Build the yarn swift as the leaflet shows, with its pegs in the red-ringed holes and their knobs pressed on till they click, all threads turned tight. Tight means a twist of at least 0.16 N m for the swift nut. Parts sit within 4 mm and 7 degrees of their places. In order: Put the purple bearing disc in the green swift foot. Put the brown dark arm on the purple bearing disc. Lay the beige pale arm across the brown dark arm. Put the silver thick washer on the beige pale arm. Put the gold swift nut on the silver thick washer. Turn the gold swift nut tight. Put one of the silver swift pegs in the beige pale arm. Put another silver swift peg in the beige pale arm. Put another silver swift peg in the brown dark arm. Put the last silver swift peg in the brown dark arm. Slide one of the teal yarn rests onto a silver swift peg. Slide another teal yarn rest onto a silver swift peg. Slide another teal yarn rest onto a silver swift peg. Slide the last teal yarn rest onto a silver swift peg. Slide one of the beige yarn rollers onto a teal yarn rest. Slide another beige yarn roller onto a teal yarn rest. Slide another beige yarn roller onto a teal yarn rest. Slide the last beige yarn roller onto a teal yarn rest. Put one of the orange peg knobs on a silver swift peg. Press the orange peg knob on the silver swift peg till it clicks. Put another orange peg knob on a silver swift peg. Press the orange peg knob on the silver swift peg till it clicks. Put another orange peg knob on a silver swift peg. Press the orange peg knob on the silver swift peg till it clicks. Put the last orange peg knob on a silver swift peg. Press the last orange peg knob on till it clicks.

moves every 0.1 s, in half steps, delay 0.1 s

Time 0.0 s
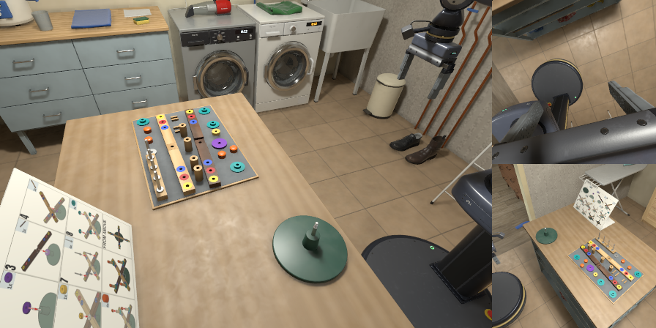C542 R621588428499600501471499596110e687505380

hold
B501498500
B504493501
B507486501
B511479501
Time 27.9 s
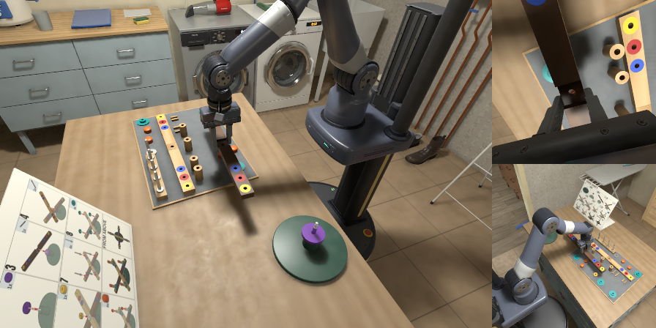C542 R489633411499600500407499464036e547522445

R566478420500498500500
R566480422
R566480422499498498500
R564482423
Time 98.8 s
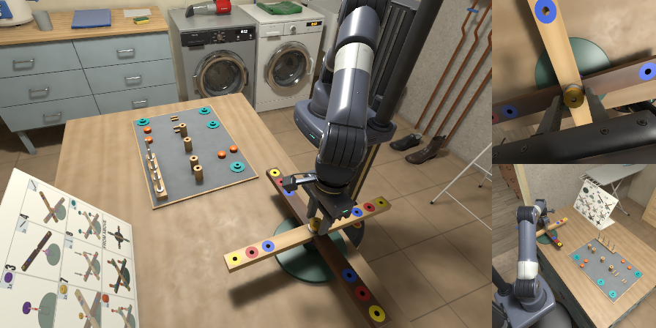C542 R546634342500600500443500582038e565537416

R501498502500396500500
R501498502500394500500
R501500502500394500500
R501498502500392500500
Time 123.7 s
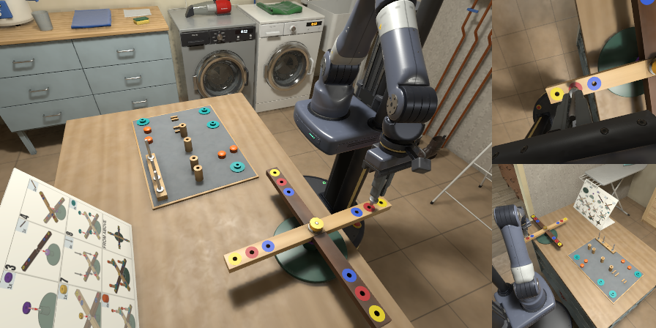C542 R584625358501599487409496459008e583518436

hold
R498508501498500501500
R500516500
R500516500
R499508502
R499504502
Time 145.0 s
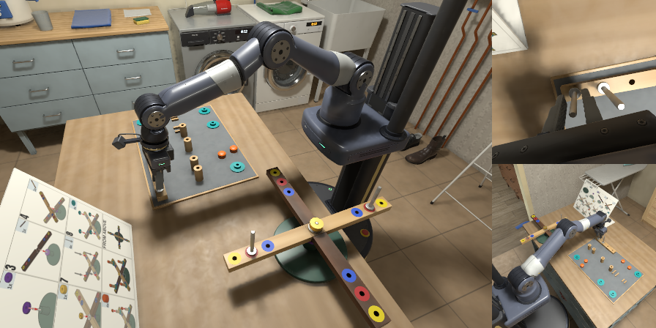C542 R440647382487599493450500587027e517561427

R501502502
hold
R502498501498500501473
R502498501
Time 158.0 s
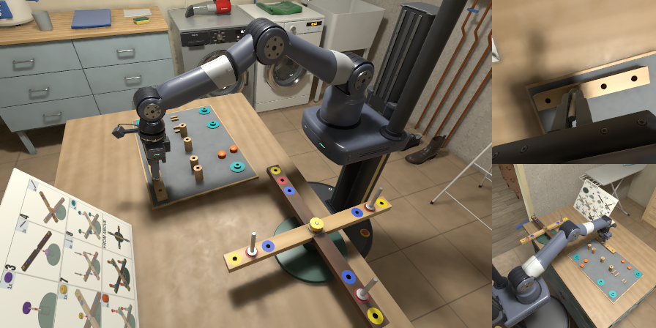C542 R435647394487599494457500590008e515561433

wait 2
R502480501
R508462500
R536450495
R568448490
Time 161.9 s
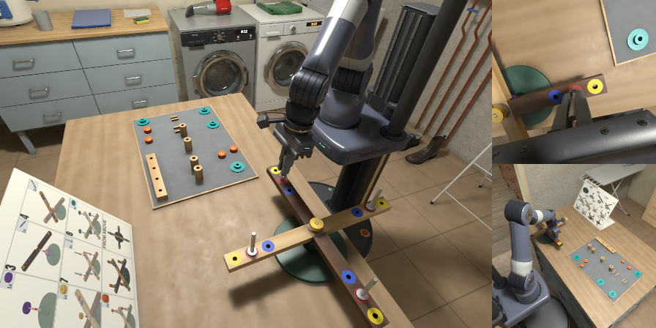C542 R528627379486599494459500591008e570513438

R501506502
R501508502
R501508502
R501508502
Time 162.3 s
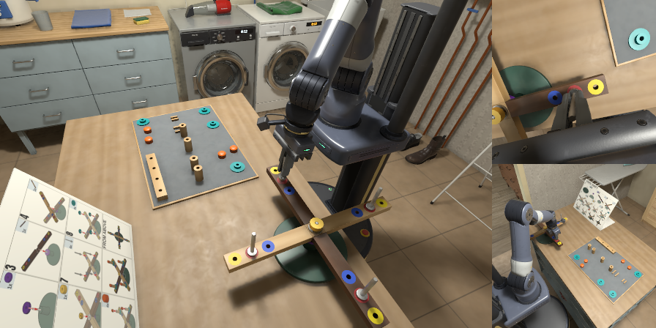C542 R528628379486599493459500591008e570514437

R499508502
R499508504
R501508504
R501508502
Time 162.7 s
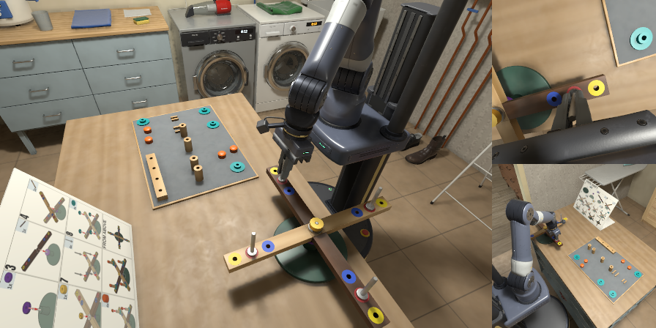C542 R528631379486599493459500591008e569514436

R501506502
R501504502
R501504502
hold
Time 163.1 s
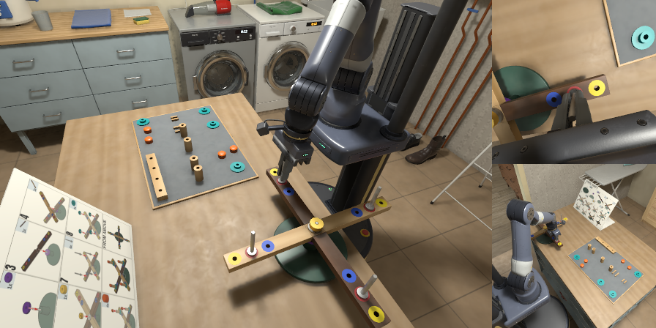C542 R528632379486599494459500591008e569515435

R501500502
hold
hold
R501500502500500500519
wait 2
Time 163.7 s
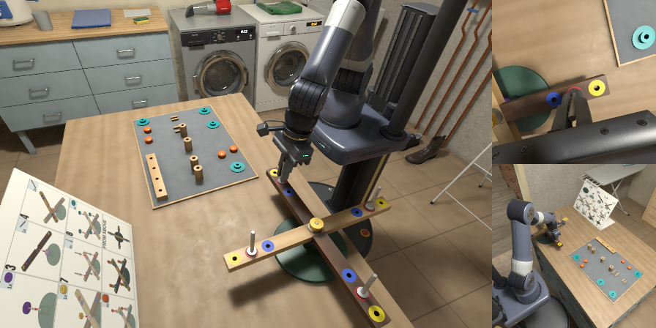C542 R528632379486599494459500591017e569515434

hold
hold
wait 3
R501482502
R501462502
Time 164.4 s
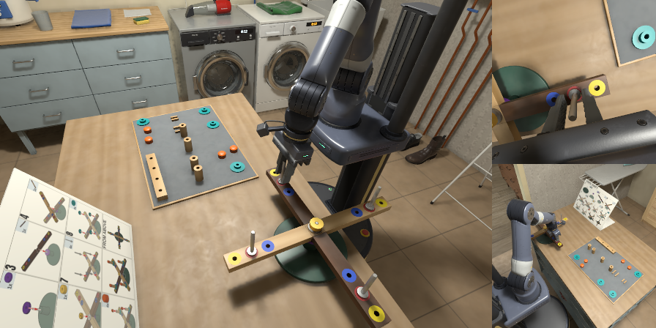C542 R528632379486599494459500591027e569514435

R501440502
R497422505500500500509
R484416519500498500500
R470428537
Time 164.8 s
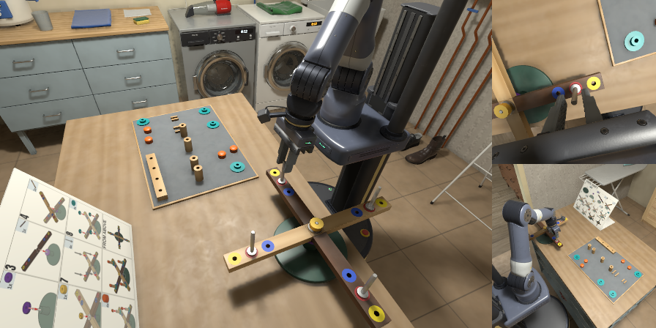C542 R528618380486599494459500591034e574510443

R454472554501496498500
R443518565501496496500
R439548568502496493500
R444558562504494493500
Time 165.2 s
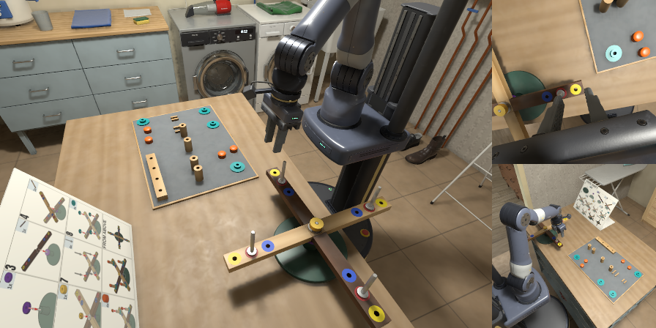C542 R517615391489599494457501590036e570510447

R448568560505494495500
R451572558505496495500
R453574556504496493500
R454574552502494493500
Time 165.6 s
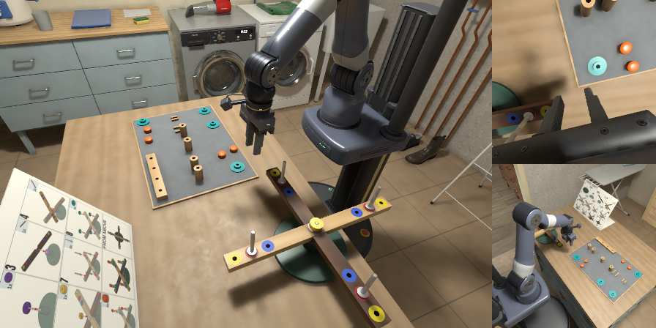C542 R504633406495600497453500588036e556516444

R462572545503496495500
R471568539503496497500
R480554526503496497500
R491536513
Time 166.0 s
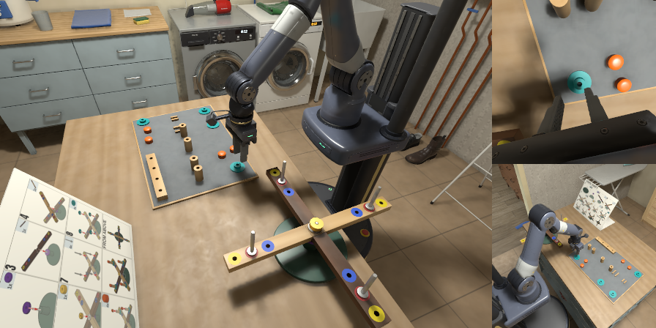C542 R497646413499600499450500587036e544523442

R497520505
R501506502
hold
hold
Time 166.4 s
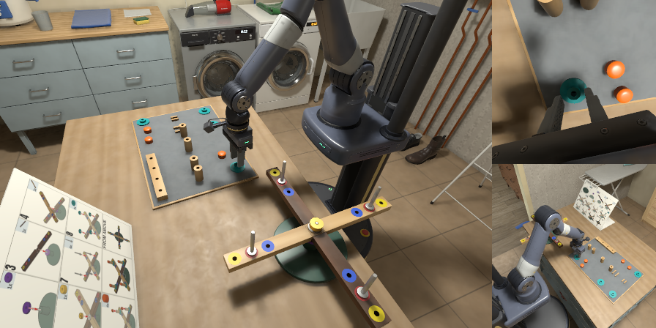C542 R496650414499600500450500586036e542524441

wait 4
R502508499
R502516499
R501518502
R501516502
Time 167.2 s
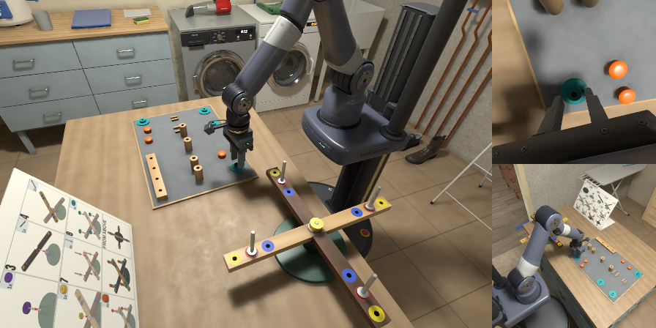C542 R497652414499600500450500586036e540526440

R501514502
R502508501
R501502502
hold
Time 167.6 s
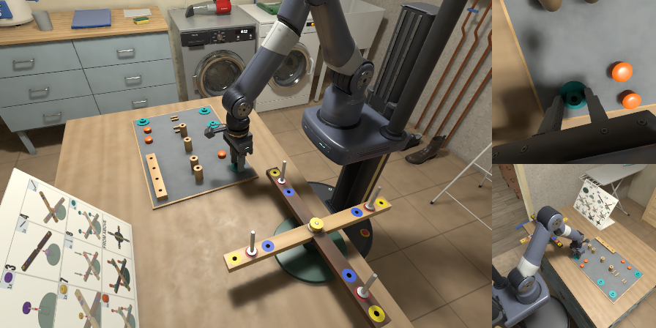C542 R497655414499600500450500586036e539527439

R501498502500500500464
hold
hold
hold
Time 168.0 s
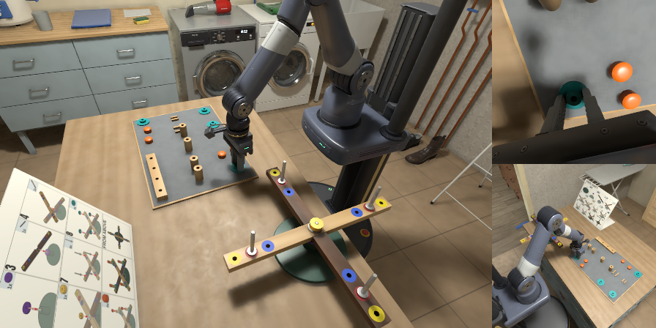C542 R497655414499600500450500586023e539527439

hold
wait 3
R502484499
R504464499
R514442492500490500500
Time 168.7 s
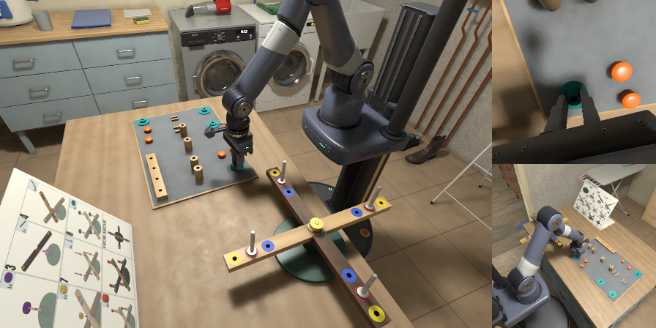C542 R497651414499600500450500586023e541525440

R529426484500478500500
R545418474500470500500
R555420467499468498500
R564424460499464498500
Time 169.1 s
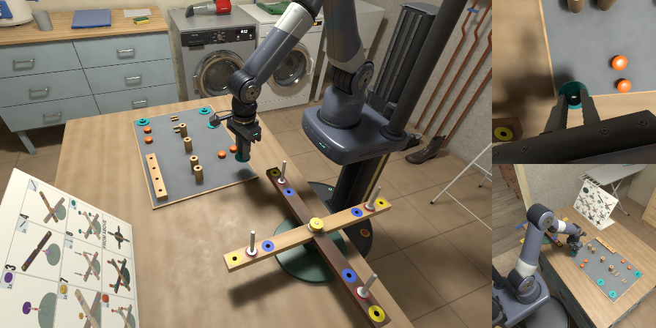C542 R505635408499600500433500574023e555516444

R570428459499464498500
R573434456500464500500
R574438453500464500500
R574442453499464498500
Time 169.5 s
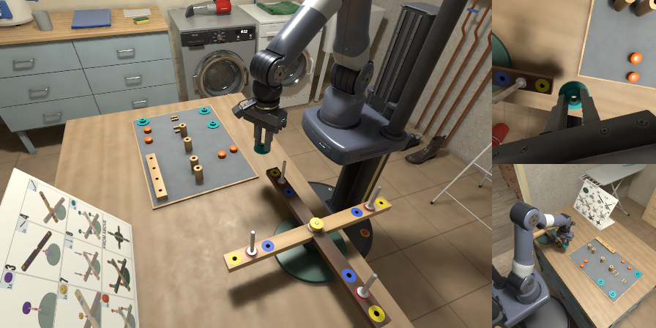C542 R519622399499600500417499556023e569510447

R576444453499464498500
R578448450499466498500
R579450448499466498500
R577456448499466498500
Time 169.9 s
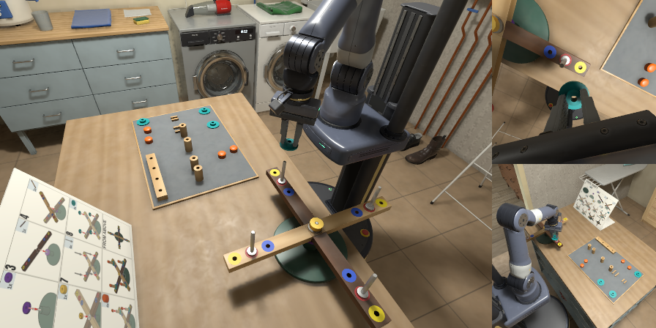C542 R536610388499600500405499532023e578508450

R581460447500464500500
R583464447498464501500
R583468447498464499500
R585476446499464498500
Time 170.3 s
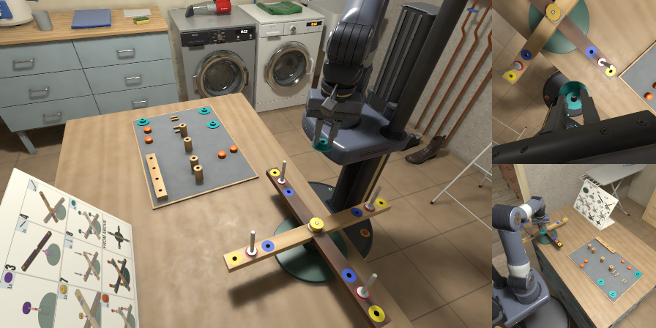C542 R557600375499600499400499502023e583508449

R586484444499466498500
R588500443499464498500
R583516447500464500500
R567540455500468500500
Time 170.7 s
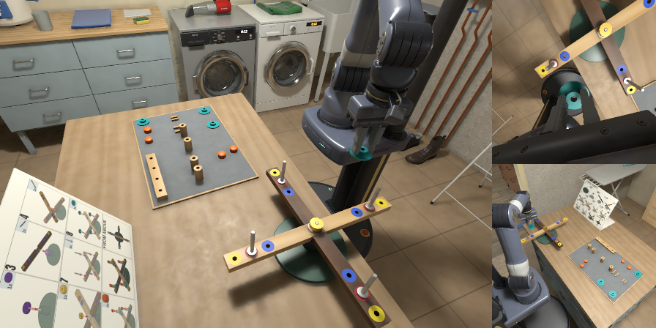C542 R574600364500600500403500478023e587510441

R546558469499472498500
R524558483498480499500
R509542495498490499500
R502522501
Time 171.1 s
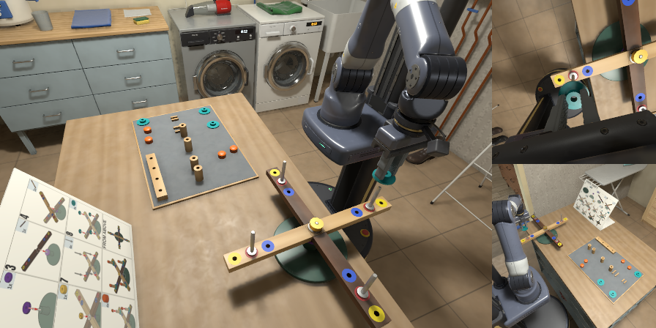C542 R584612358500600499408500460023e588512433

R499510502
R499502502
hold
hold
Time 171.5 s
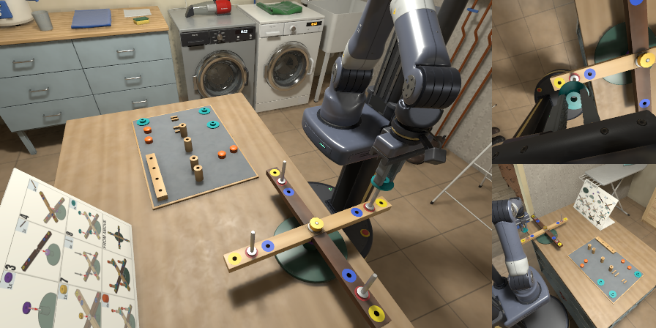C542 R583613358500600499408500460023e588513433

hold
hold
R499498502
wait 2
R499510502
R499520502
R498518501
R499512502
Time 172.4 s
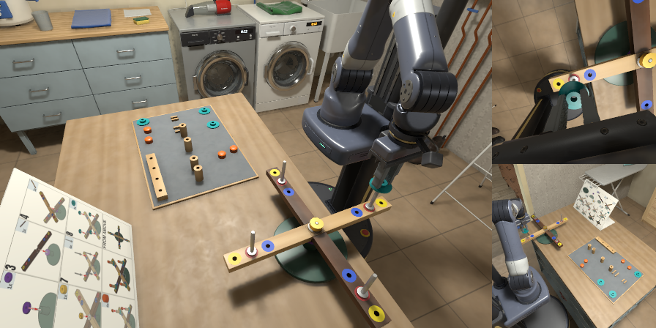C542 R583616358500600499408500460023e588513431

R499510502
R501510502
R501518502
R501528502
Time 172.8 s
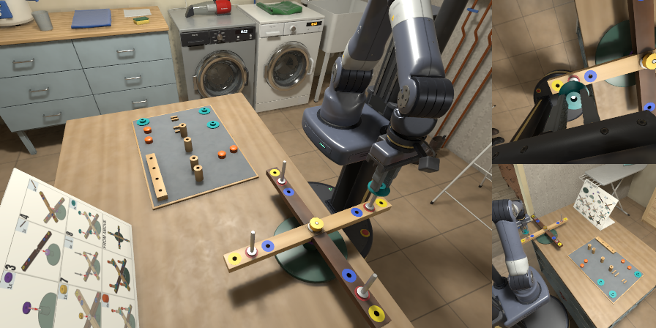C542 R583619358500600499408500460023e588514430

R499532502
R499532502
R499532502
R501534502
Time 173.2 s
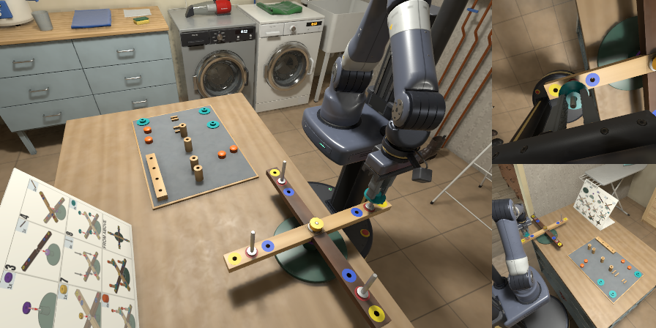C542 R583627358500600499408500460023e587516426

R500532500
R501530502
R499520502
R499512502
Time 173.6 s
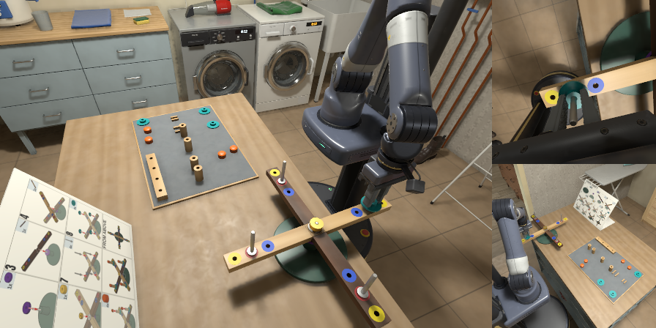C542 R583634358500600499408500460023e587518422

hold
R501502502
hold
hold
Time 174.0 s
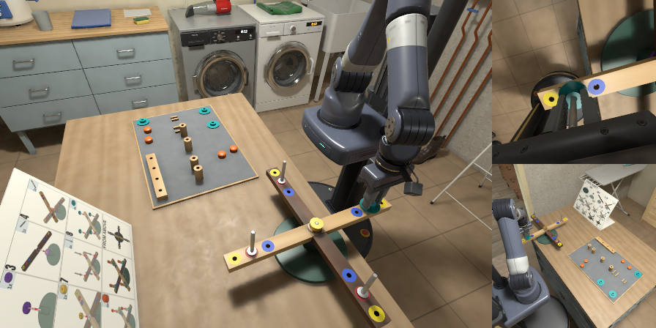C542 R583634358500600499408500460023e587518422

hold
R500498500500500500513
hold
hold
hold
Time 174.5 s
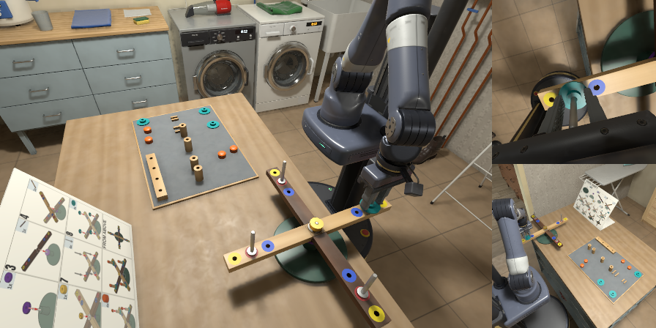C542 R583634358500600499408500460036e587519422

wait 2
R499482502
R499460502
R499434504
R496418507500502500500
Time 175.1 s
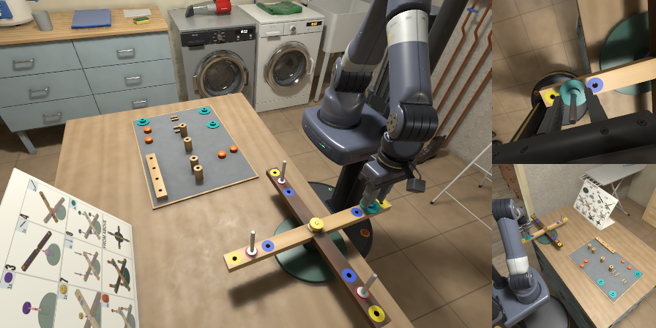C542 R583629358500600499408500460036e587516426

R475420529500510500500
R450438555500518500500
R434464571500524500500
R428486579501526502500
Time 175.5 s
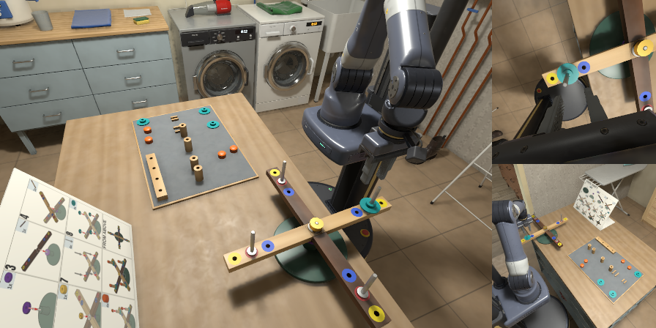C542 R574613368500600499404500471036e586510440

R427502582501526502500
R428508579500526500500
R424512580500528500500
R426514580502528499500
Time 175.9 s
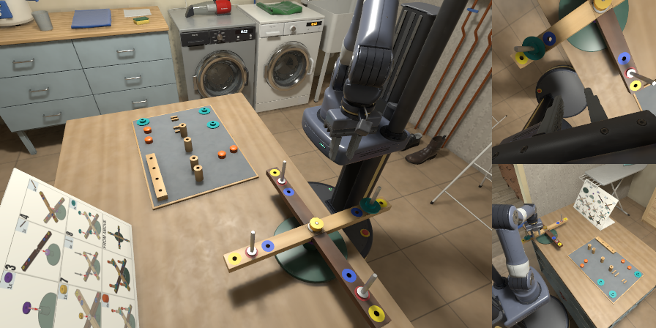C542 R559614383500600499401500489036e583507451

R426516580502528501500
R426518578501526502500
R427520577501526502500
R428524579501528502500
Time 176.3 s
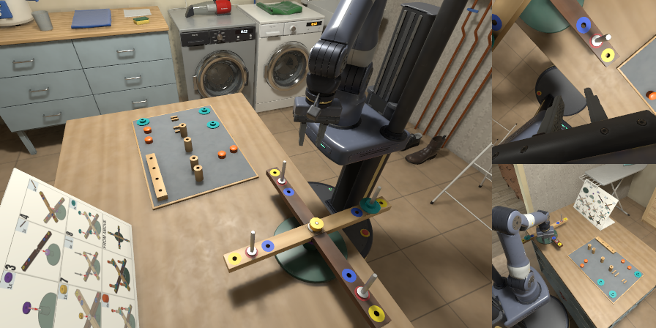C542 R543618400500600499400500510036e581507456

R428524579501528502500
R426526580500528500500
R426526578502526499500
R426528578502526501500
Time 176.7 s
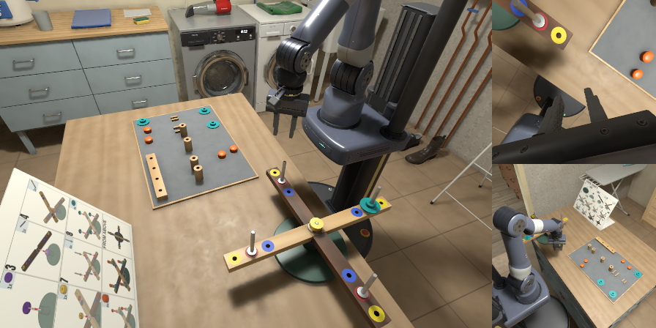C542 R527623417500600499405500530036e574507457

R427528575501528502500
R427528575501528502500
R426530578502526501500
R426530578502526501500
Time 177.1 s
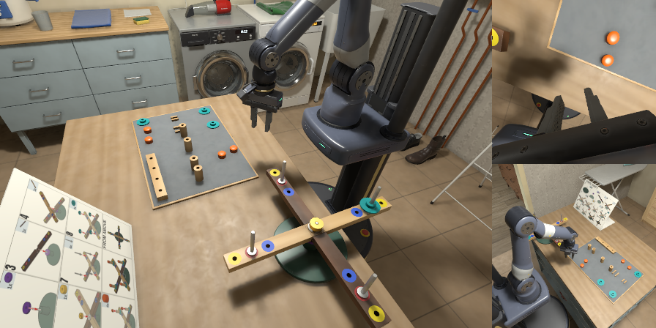C542 R508630436500600500414500551036e563510458

R425532576501528502500
R425532576501528502500
R427532575501526502500
R426534578500528500500
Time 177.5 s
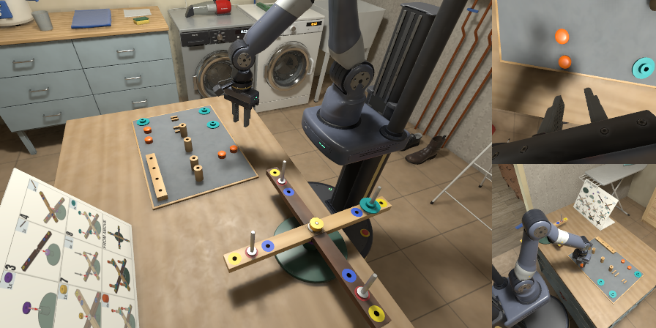C542 R494636450499600500425500566036e549515462

R427536577502528499500
R430536572502526501500
R434536569501526502500
R442534561501522502500
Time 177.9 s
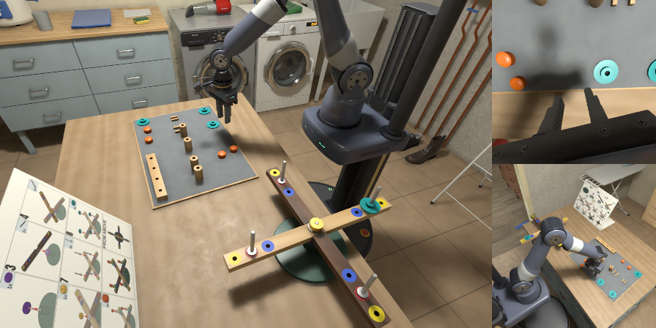C542 R478644467500600500440500580036e535524469

R457528547501514502500
R473522530
R487512514
R497504503
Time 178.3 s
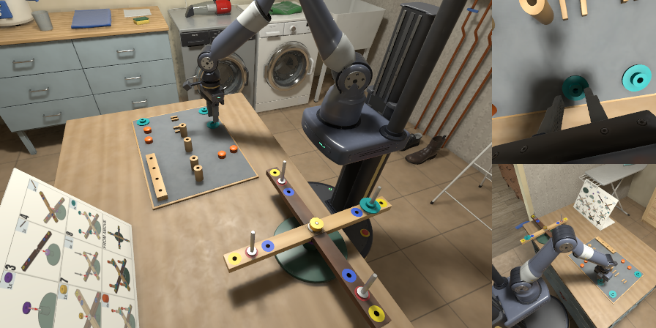C542 R470650476499600500448500585036e529529473

hold
R502500499
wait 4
R504498499
hold
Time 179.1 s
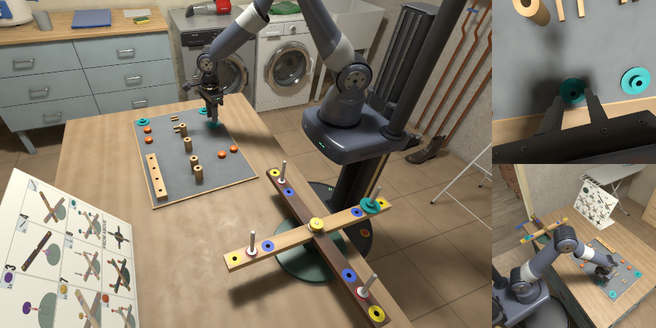C542 R470650476499600500448499585036e529529473

hold
hold
R502508499
R502516499
R502520499
